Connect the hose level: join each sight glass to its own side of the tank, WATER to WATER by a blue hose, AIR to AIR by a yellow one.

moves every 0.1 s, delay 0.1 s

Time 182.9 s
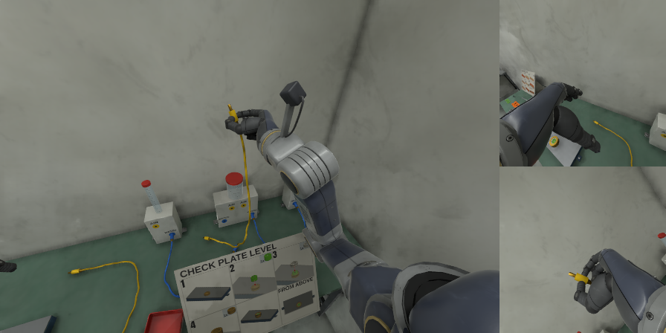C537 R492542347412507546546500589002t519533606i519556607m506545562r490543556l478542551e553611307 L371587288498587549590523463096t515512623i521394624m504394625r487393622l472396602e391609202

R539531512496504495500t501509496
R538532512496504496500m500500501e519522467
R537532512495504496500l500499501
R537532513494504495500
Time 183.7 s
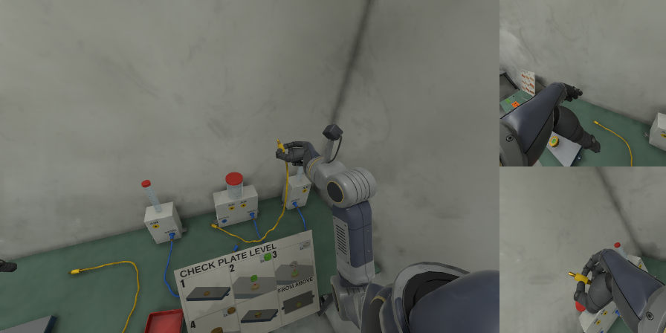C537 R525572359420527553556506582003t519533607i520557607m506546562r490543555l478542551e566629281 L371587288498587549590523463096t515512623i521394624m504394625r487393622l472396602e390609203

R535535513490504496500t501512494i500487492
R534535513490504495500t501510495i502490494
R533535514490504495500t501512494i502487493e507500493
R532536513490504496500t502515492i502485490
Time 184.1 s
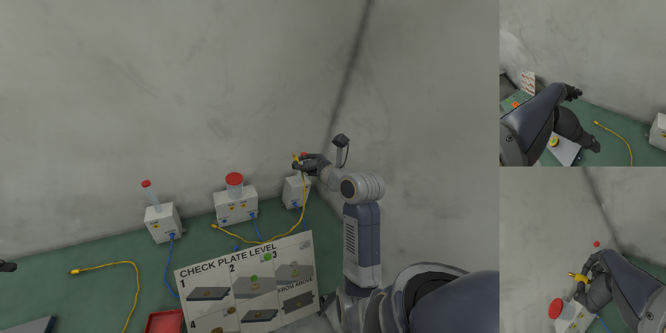C537 R538586365424538553561513578003t519533606i520557607m506546562r490543555l478542551e566631275 L371587288498587549590523463096t515512623i521394624m504394625r487393622l472396602e390609203

R531536513489504496500t502517490i504483489
R529537512488505496500t502519489i504482488
R527537512487506497500t502521487i505480486
R525538512486506498500
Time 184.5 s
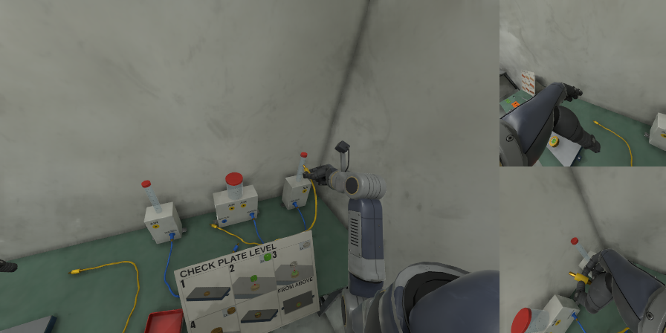C537 R554606372431553549567523571002t519534606i519557607m506546562r490543555l478542551e569631274 L371587288498587549590523463096t515512623i521394624m504394625r487393622l472396602e391609203

R524540511486506498500
R522540511485507499500
R520540511484508499500e508493511
R519541510484508499500e509492512
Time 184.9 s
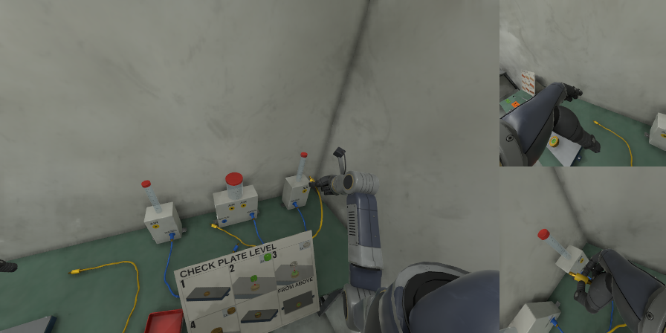C537 R564624377436564542574536558002t519534606i519557607m506546562r490543555l478542551e570629277 L371587288498587549590523463096t515512623i521394624m504394625r487393622l472396602e391609203

R519542510484508500500
R516542511484507501500
R513543512484505501500
R507544513485503502500
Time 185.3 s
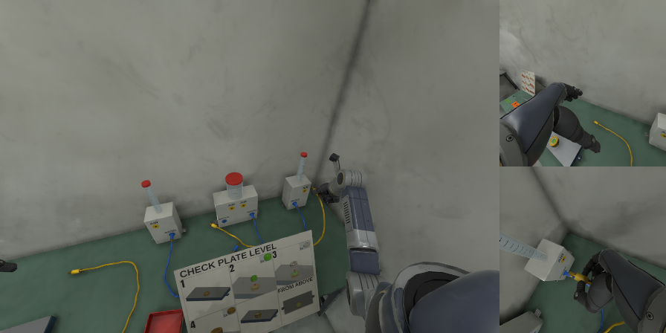C537 R572641381440573533579547541002t519534606i519557607m506546562r490543555l478542551e573625283 L371587288498587549590523463096t515512623i521394624m504394625r487393622l472396602e390609203

R503542512487501503500
R500531509491501502500
R499519505494501501500
R500508501
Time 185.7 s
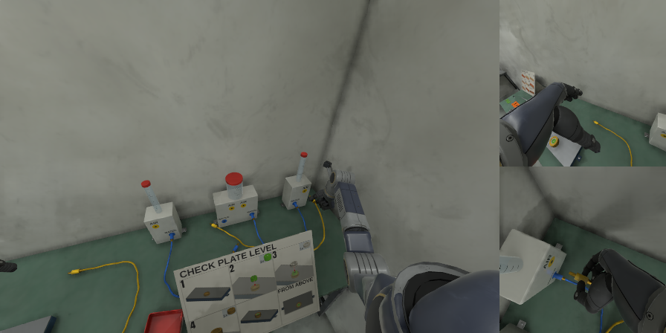C537 R574662387438576518578558526002t519534606i519557607m506546562r490543555l478542551e574619293 L371587288498587549590523463096t515512623i521394624m504394625r487393622l472396602e390609202

R500501499500500500500t501518490i504482488
Rt501514493i503486491m500500499
Rt500509495i502489494r500501499l500501499
Rt500509496i502490495
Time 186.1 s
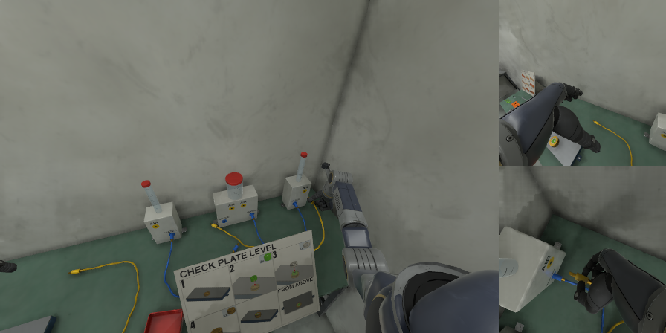C537 R574664387437576516577559524002t519534606i519557607m506546562r490543555l478542551e574618294 L371587288498587549590523463096t515512623i521394624m504394625r487393622l472396602e391609202

Rr499500500l501500500
R499499500i502489494m500500501l500499501
R499499500
R500499500
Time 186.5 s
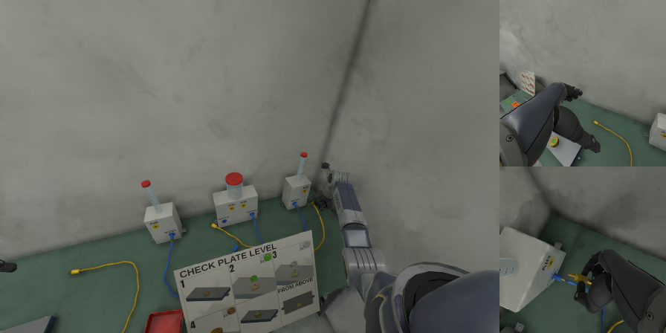C537 R574664387437576516577559524003t518533607i518557608m506546562r489543555l478542550e573618294 L371587288498587549590523463096t515512623i521394624m504394625r487393622l472396602e390609202

hold
hold
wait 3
R500500502501499500500
R499500507
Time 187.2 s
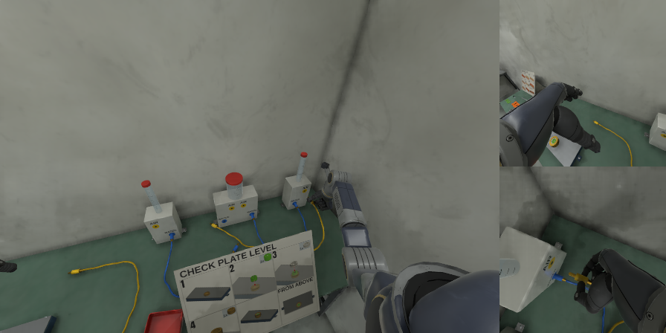C537 R574664388437576516577559524003t518533607i518557608m506546562r489543555l477542551e573618295 L371587288498587549590523463096t515512623i521394624m504394625r487393622l472396602e390609202

R498499512501499501500
R498499517502499501500
R498499516
R498499513502500500500t501511494i502488493l501500500
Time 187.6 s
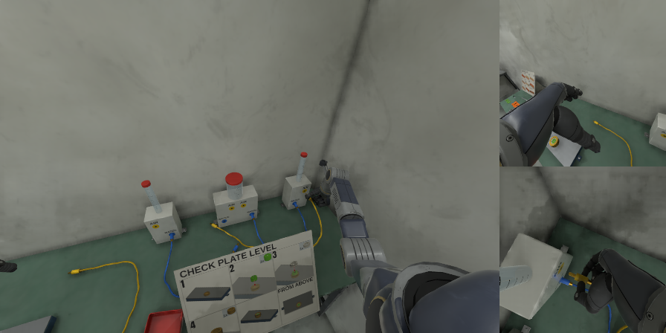C537 R573664394436575517576559527003t518533607i518557608m506546562r489543555l477542551e573614299 L371587288498587549590523463096t515512623i521394624m504394625r487393622l472396602e390609202

R498499510t501510495i502489494
R499499506
R499499503
R499499502
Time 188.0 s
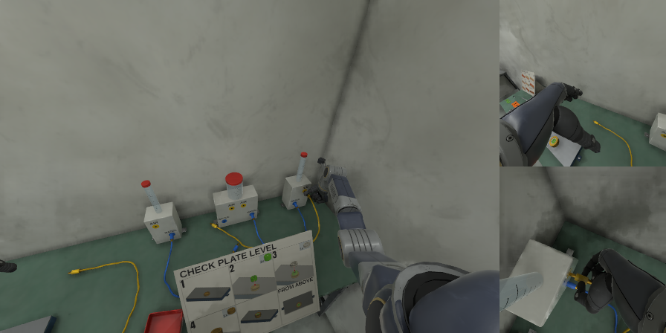C537 R572664399436575518576559528003t518533606i518557608m506546562r489543555l478542551e572610303 L371587288498587549590523463096t515512623i521394624m504394625r487393622l472396602e391609202

hold
hold
Rt502512494i503487492
Rt501514492i503485490
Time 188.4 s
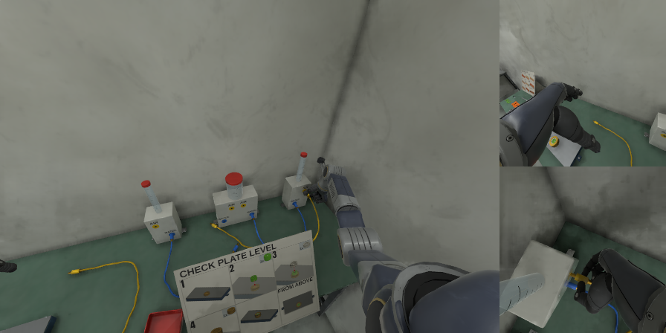C537 R572664399436575518576559528003t518533606i518557608m506546562r489543555l478542551e572609304 L371587288498587549590523463096t515512623i521394624m504394625r487393622l472396602e390609202

R499499500t502517490i504483488r500500501
R499499503t502519489i504481487
R497499506t503521488i505479485
R495497508
